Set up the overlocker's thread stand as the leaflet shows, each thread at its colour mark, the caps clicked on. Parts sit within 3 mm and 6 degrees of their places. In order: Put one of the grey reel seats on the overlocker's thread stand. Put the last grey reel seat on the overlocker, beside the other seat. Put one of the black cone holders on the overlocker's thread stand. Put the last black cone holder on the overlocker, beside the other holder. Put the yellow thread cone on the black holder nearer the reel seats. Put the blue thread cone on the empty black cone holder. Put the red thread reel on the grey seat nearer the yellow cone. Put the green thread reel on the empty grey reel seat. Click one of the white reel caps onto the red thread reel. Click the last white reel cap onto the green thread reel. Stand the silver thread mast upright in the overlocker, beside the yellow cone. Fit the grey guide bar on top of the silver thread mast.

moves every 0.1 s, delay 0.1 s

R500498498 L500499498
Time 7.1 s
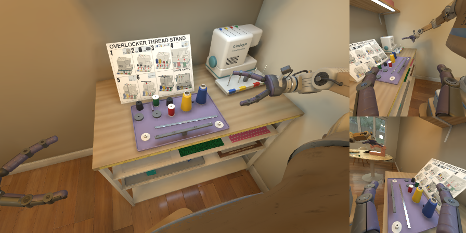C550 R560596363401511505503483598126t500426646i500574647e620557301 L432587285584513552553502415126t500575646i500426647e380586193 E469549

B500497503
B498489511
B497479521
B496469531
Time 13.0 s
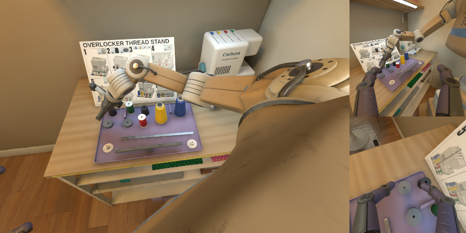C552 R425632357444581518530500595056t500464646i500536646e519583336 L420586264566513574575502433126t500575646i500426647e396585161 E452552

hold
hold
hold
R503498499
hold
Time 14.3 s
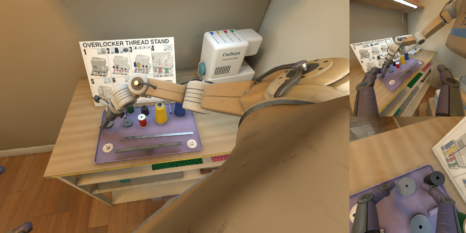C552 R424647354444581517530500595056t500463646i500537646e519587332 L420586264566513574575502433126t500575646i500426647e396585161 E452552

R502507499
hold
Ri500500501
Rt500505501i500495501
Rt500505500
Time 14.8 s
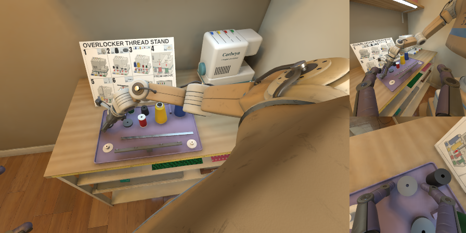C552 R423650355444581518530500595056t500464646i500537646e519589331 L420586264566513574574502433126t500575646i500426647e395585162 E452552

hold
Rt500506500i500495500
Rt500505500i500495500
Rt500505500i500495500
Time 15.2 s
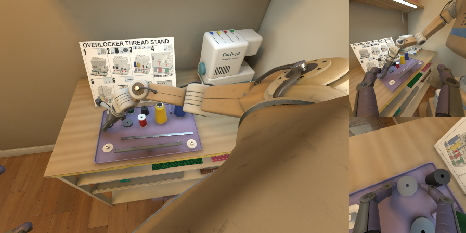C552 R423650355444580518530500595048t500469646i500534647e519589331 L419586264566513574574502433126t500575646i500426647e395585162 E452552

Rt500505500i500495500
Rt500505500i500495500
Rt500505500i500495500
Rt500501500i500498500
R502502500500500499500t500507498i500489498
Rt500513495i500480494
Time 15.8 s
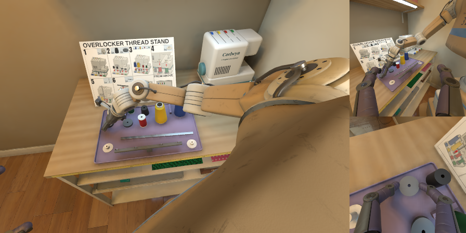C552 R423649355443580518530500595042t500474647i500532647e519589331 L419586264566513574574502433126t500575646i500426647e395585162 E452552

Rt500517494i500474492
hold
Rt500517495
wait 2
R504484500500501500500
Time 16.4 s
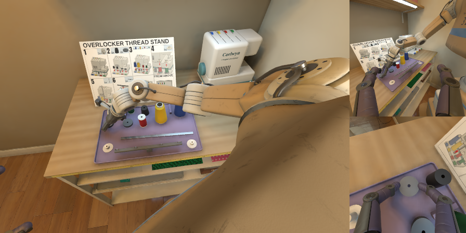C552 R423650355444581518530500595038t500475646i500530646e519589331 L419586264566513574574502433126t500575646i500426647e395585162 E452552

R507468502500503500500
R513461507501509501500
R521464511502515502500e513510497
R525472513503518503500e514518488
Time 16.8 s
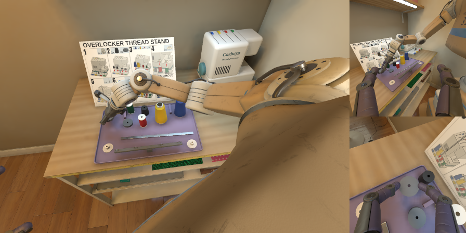C552 R427638357445580524539499592038t500476646i500530646e522588332 L420586264566513574574502433126t500575646i500426647e396585161 E452552

R527479514503519503500e514519484
R528484514503520503500e514518484
R529487513502519502500e514516485
R530489514502519502500e515513488
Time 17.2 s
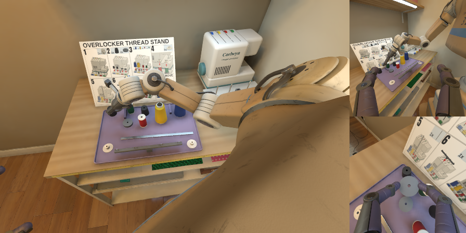C552 R438630363450576541562498578038t500476646i500530646e529596326 L420586264566513574574502433126t500575646i500426647e395585161 E452552

R532490514502520502500e518508494
R533491514503520502500e521504501
R534491514503520503500e522499507
R536492514502519502500e522496511
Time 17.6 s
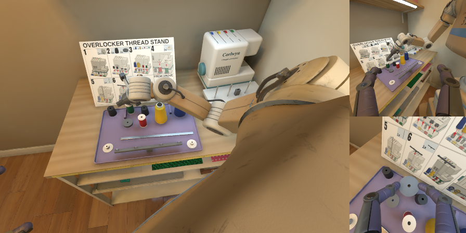C552 R452626369462574556582499557038t500476646i500530646e536601322 L420586264566513574574502433126t500575646i500426647e395585161 E452552

R538492514501519502500
R541492515501520502500
R543492514501519502500e523490513
R548492514500519502500
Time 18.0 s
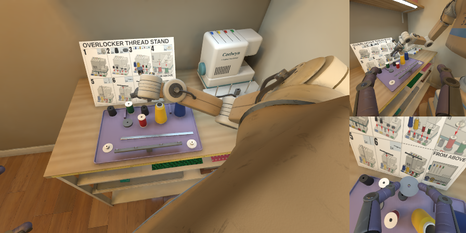C552 R469623376477571566595501532038t500476646i500530646e546599326 L419586264566513574574502433126t500575646i500426647e395585161 E452552

R550492513499518501500
R552492513499518501500
R553492512498517501500
R554492511498516500500
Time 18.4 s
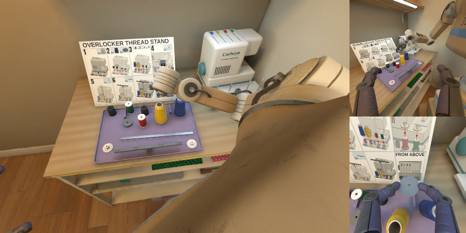C552 R490620381493572569600504506038t500476646i500530646e557596328 L419586264566513574574502433126t500575646i500426647e395585161 E452552

R555492510497515500500
R555491510497514500500
R554492509497513500500
R554492509497512500500
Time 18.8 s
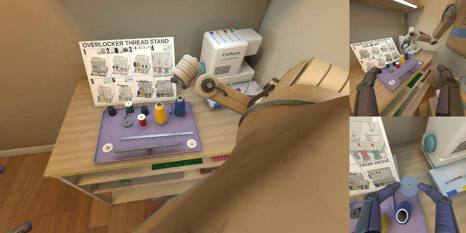C552 R513617386506575565599505485038t500476646i500530646e567597323 L419586264566513574574502433126t500575646i500426647e395585161 E452552

R555492510496512500500e508507484
R554492509496512499500e503506486
R556492509496512498500
R556491510496512498500
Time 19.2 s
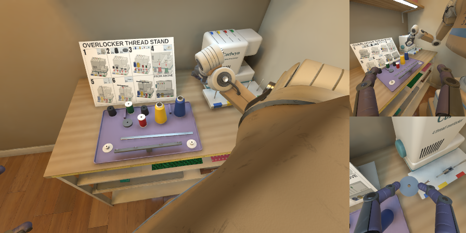C552 R536614389516579559595505469038t500476646i500530646e571600316 L419586264566513574574502433126t500575646i500426647e395585162 E452552

R556492510496513499500
R556493510497513499500
R556495510497514498500
R556498511498515498500
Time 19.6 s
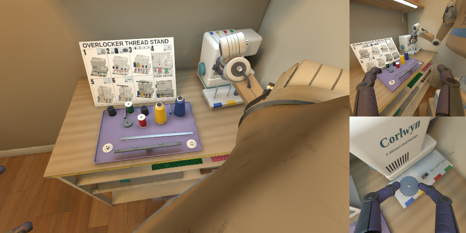C552 R560612393526582551588502452038t500476646i500530646e573600315 L419586264566513574574502433126t500575646i500426647e395585162 E452552

R554502512498515498500
R554507513499516498500
R549512512501516498500
R538515510502514497500
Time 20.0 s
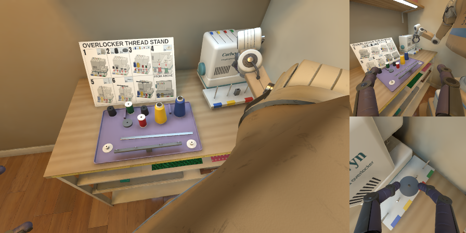C552 R583614399538583541575499433038t500476646i500530646e576597317 L419586264566513574574502433126t500575646i500426647e395585161 E452552

R526515507503511497500
R513509503
R504502500t500514495i500479494
Rt500512496i500481495
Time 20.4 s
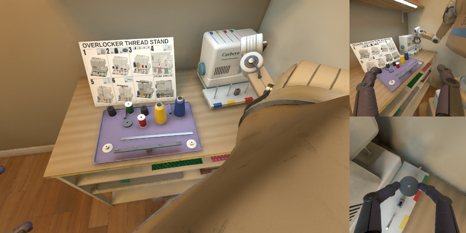C552 R592619401545581538565500424038t500476646i500530646e578595318 L419586264566513574574502433126t500575646i500426647e395585161 E452552

Rt500507498i500489498
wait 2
R500498498
R499498498
hold
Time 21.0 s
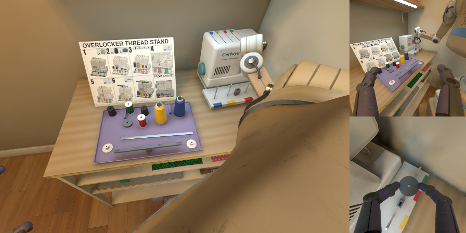C552 R592619401545581539566499425039t500475646i500531647e578595317 L419586264566513574574502433126t500575646i500426647e395585161 E452552

hold
hold
R500499499
R500502498
R499504498
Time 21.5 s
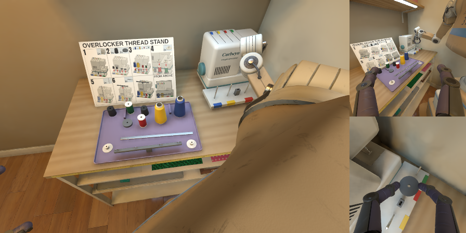C552 R592619401545581539566499425039t500475646i500531647e578595317 L419586264566513574574502433126t500575646i500426647e395585161 E452552

R499504498
R499504498
R499504498
R500504498
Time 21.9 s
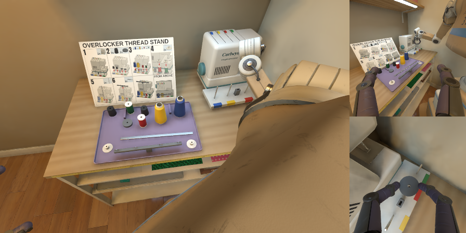C552 R591622401545581539566499425039t500475646i500531647e578596317 L419586264566513574574502433126t500575646i500426647e395585161 E452552

R500504498
R500504498
R500504499
R500503499t500508498i500487497
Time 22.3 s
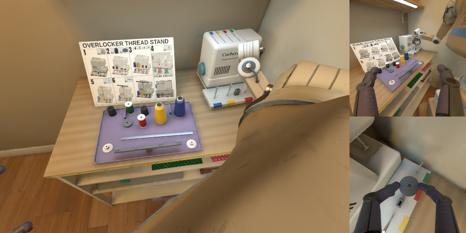C552 R591624401545581539566499425039t500475646i500531647e578596316 L419586264566513574574502433126t500575646i500426647e395585162 E452552

R500500499t500507498i500488497
R500499499
hold
hold
R500509499
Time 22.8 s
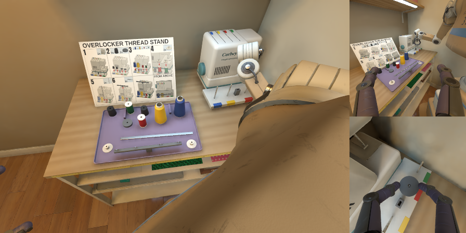C552 R591625401545581539566499425039t500475646i500531646e577597316 L419586264566513574574502433126t500575646i500426647e395585162 E452552

R500521499t500508498i500486497
R500527499t500510497i500484496
R500527499t500511497i500481496
R500523499t500507498i500488497
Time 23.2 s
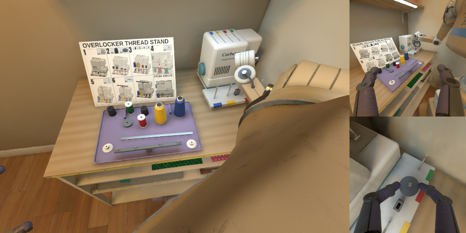C552 R591635401545581538566499424039t500476646i500531646e575599314 L419586264566513574574502433126t500575646i500426647e395585162 E452552

R500517499
R500512499
R500507499t500505499i500490498
R500503499t500502500i500497500
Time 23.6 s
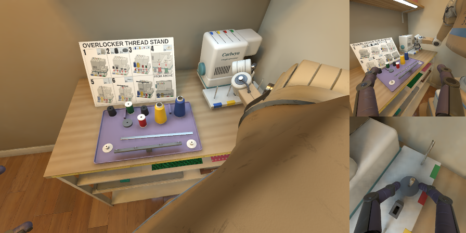C552 R591642401545581538566499425039t500476646i500531646e573601312 L419586264566513574574502433126t500575646i500426647e395585162 E452552

Rt500499500i500501500
Rt500497500i500503500
Rt500495500i500504500
Rt500490500i500506500
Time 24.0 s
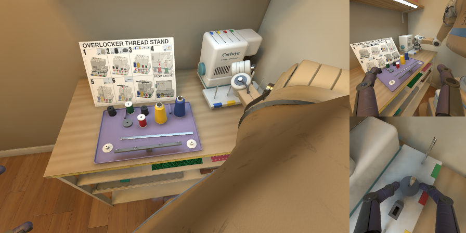C552 R591643401545581539566499425044t500473646i500534647e572601312 L419586264566513574574502433126t500575646i500426647e395585162 E452552

Rt500492500i500503500
Ri500499500
hold
hold
R498487498
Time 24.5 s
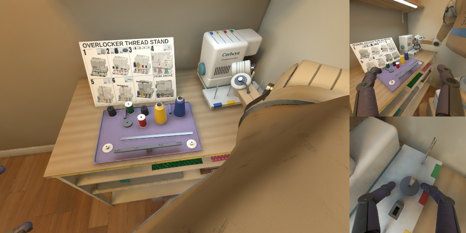C552 R591643401545581539566499425055t500465646i500536647e572601312 L419586264566513574574502433126t500575646i500426647e395585162 E452552

R494476497500498500500
R482470494499492500500
R469468491499487501500t500495500i500505500
R459468489499483501500
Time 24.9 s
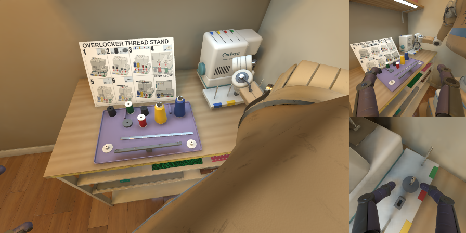C552 R587635400543581540569499428054t500464646i500535647e574600312 L419586264566513574574502433126t500575646i500426647e395585161 E452552

R454472488498481501500i500504500
R451476489498480501500e486508498
R451480490499481502500e481509500
R449484491499480502500e478509501
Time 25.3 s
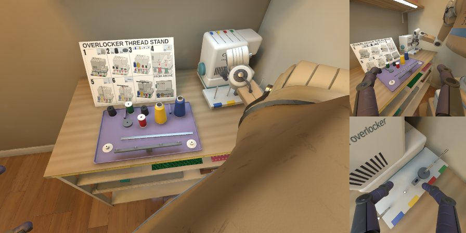C552 R568623396530582549586499449063t500460646i500540647e573602310 L419586264566513574574502433126t500575646i500426647e395585162 E452552

R448489492499480502500e475508502
R446496493499480502500
R445501493499480501500
R446505493499481501500
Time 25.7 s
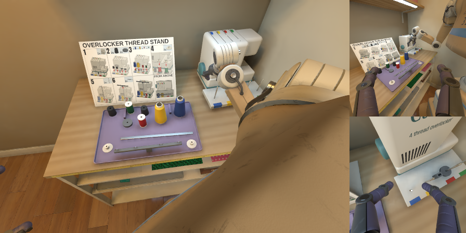C552 R545619393513583554597500476063t500460646i500540647e564605310 L419586264566513574574502433126t500575646i500426647e395585162 E452552

R446508493499481501500
R448510492499481501500
R446512491500481501500
R448511488500482500500
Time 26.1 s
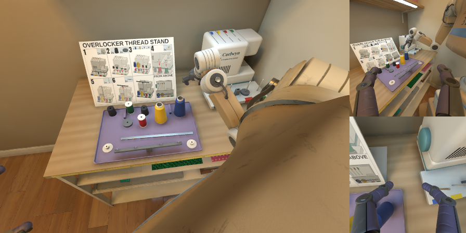C552 R522623390498584554600500504063t500460646i500540647e554608309 L419586264566513574575502433126t500575646i500426647e395585162 E452552

R448510486500481499500
R448508483500481499500
R448507481500480498500
R451505479500481498500
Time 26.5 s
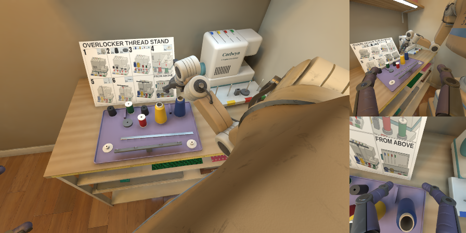C552 R498628385485584552595499531064t500460646i500540647e545609307 L419586264566513574575502433126t500575646i500426647e395585161 E452552

R450504476500480498500
R451504475499481498500
R452505474499481498500
R454507473499481499500
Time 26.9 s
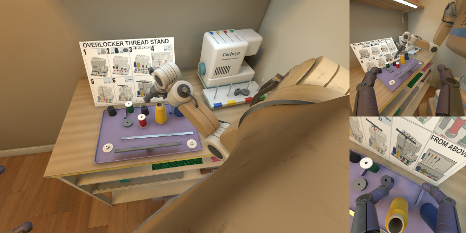C552 R476630375474585545582495556064t500460646i500540647e536609306 L419586264566513574575502433126t500575646i500426647e395585162 E452552

R455510472498480500500
R457514472498481501500
R460518473497482502500
R468518477497485502500
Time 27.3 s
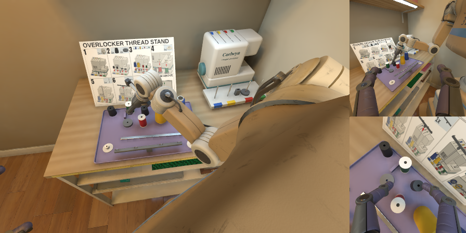C552 R456635364464587535563495577064t500460646i500540647e526608302 L420586264566513574575502433126t500575646i500426647e395585162 E452552

R480515484498490502500
R490509491498494502500
hold
hold
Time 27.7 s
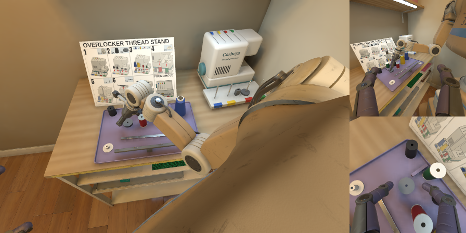C552 R446642356457587525550500587064t500460646i500540647e519608296 L420586264566513574575502433126t500575646i500426647e396585162 E452552

hold
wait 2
R502499501
R503499501
hold
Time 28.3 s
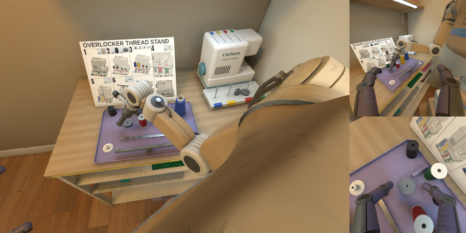C552 R446642356457587524549500587064t500460646i500540647e519607296 L420586264566513574574502433126t500575646i500426647e395585162 E452552

hold
hold
R502509499
R501519498e507502502
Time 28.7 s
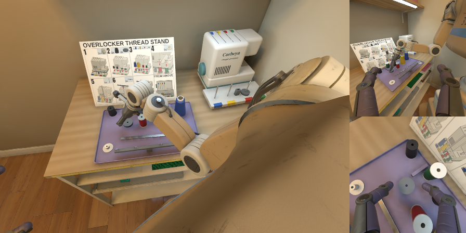C552 R446642356457587525549500587064t500460646i500540647e519607296 L420586264566513574574502433126t500575646i500426647e395585162 E452552

R501519499
R502513500
R502506500
hold
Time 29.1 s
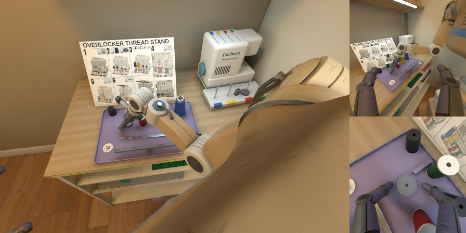C552 R446650356457587525549500587063t500460646i500540646e521608296 L419586264566513574574502433126t500575646i500426647e395585162 E452552

hold
Rt500505500i500495500
hold
hold
Rt500505500i500495500
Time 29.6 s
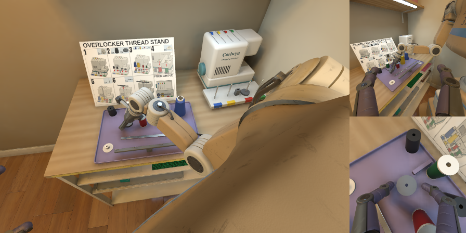C552 R446650356456586525549500587059t500462646i500538646e521608296 L419586264566513574574502433126t500575646i500426647e395585162 E452552

Rt500505500
Rt500505500i500495500
Rt500505500i500501500
Rt500505500i500501500
Rt500505500
Rt500505500
R502502500t500506500
hold
Rt500506500
Rt500506499
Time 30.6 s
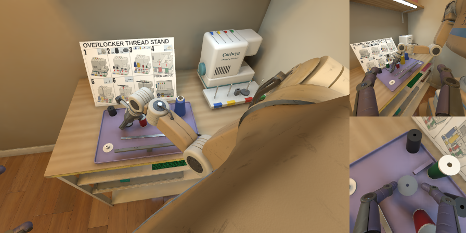C552 R446649356456586524549500587051t500469646i500537646e521608296 L419586264566513574574502433126t500575646i500426647e395585162 E452552

Rt500506499
Rt500506500
Rt500505500
Rt500505500
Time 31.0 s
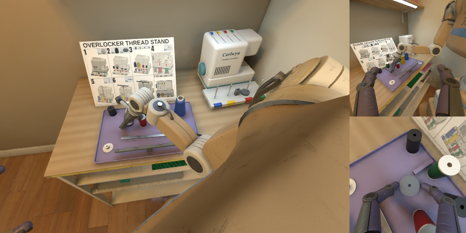C552 R446649356456586524549500587046t500474646i500537646e521608296 L419586264566513574574502433126t500575646i500426647e395585162 E452552

Rt500506500
hold
Rt500506500
Rt500506499
Rt500507499
Rt500502499i500499500
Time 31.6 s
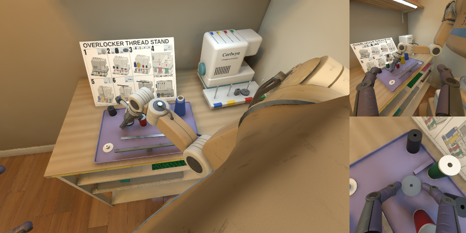C552 R446649356456586524549501587042t500479646i500538646e521608296 L419586265566513574574502433126t500575646i500426647e395585162 E452552

Rt500507498i500489499
Rt500513495i500479496
Rt500517493i500473494
Ri500475494
Rt500517494i500475494
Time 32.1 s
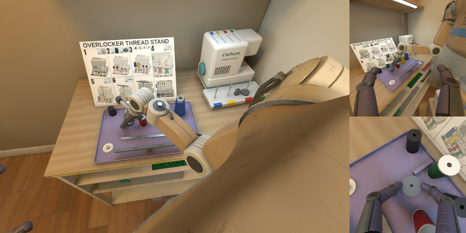C552 R446650356456586525549500587038t500481646i500536646e521608296 L419586264566513574574502433126t500575646i500426647e395585162 E452552

hold
Rt500516494
R502499500
R503484500
R506467503500502500500
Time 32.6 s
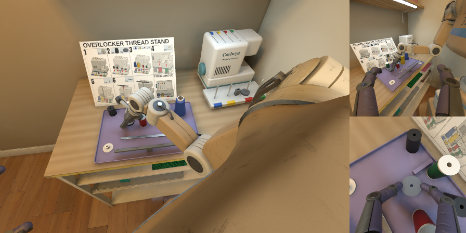C552 R446649356457587524549500587038t500481645i500536646e521608296 L419586264566513574574502433126t500575646i500426647e395585162 E452552

R516458509500504500500t500514495i500477495
R528458516500507500500t500516494i500475494
R538465521499510501500
R545474525499511501500
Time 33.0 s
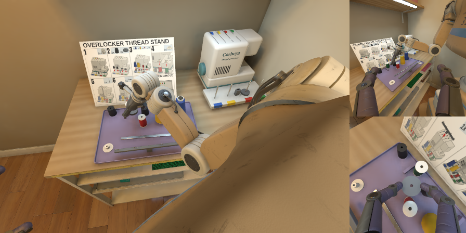C552 R454632361458586528556500583038t500481646i500536646e519608296 L420586264566513574574502433126t500575646i500426647e396585162 E452552

R547482526499512500500
R549486526499513500500
R550489526500513500500
R551491525500512499500
